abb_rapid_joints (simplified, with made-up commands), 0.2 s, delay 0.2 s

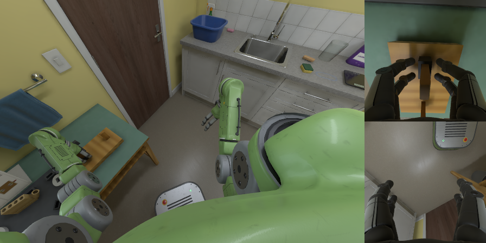R joints 26 -41 93 65 106 164 -10, 381 -341 218, 0 0 -100, 0 100 0, 126, tips 18 -74 147, 18 74 147, -18 74 147, -18 -74 147. L joints 30 23 20 56 137 123 -36, 528 454 68, 0 0 -100, 80 60 0, 42, tips 18 29 147, 18 -29 146, -18 -29 147, -18 29 146. Torso joints 734. Base. Camera 99 -24 807, 51 -20 -84, -36 -93 0
T_ROB_R: MoveAbsJ [25.8,-40.8,93.4,65.4,106.2,163.6,-9.7], v10, fine, tool0;
T_ROB_R: g_MoveTo 126.1;
T_ROB_R: Set_thumb [18.4,-73.8,146.7];
T_ROB_R: Set_index [18.4,73.6,146.7];
T_ROB_R: Set_middle [-18.4,73.6,146.7];
T_ROB_R: Set_ring [-18.4,-73.6,146.7];
T_ROB_L: MoveAbsJ [29.8,22.9,20.4,55.9,137.4,122.9,-35.7], v10, fine, tool0;
T_ROB_L: g_MoveTo 41.9;
T_ROB_L: Set_thumb [18.4,29.3,146.8];
T_ROB_L: Set_index [18.4,-28.6,146.1];
T_ROB_L: Set_middle [-18.4,-29.3,146.8];
T_ROB_L: Set_ring [-18.4,28.8,146.2];
Set_torso [733.9];
Set_base [0.0,0.0,0.0];

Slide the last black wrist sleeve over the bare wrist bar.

T_ROB_L: MoveAbsJ [30.1,20.9,29.2,56.8,128.6,136.3,-44.6], v200, fine, tool0;
T_ROB_L: Set_thumb [18.4,29.3,146.9];
T_ROB_L: Set_index [18.4,-28.5,146.1];
T_ROB_L: Set_middle [-18.4,-29.1,146.9];
T_ROB_L: Set_ring [-18.4,28.9,146.2];
Set_base [-0.1,0.0,0.0];
